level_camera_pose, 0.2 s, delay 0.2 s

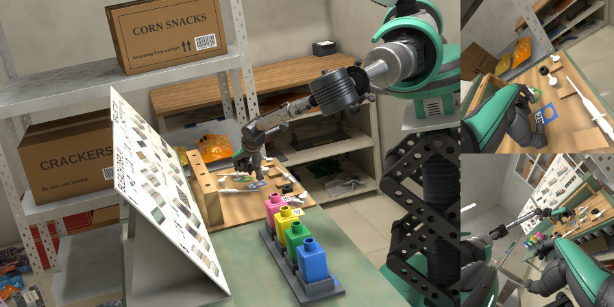R 344 524 1707, 28 1 -96, -96 1 -28, 51, tips 15 14 124, 24 80 126, 6 80 125, -10 40 66, -21 39 60. L -39 672 1579, 0 100 0, 40 0 -91, 27, tips 15 -18 107, 16 -76 108, 6 -44 72, -9 -40 64, -22 -39 58. Base. Camera 707, -6 34 94, 99 17 0
R586631677528501404404501472051t500500500i500500500m500500500r500500500l500500500 L490668645500600500540500409027t500500500i500500500m500500500r500500500l500500500 B500500500

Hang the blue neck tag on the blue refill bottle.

Rm499499500 L492673645499600499540500409030t501502499i500498499m500500503r500500503l500500501
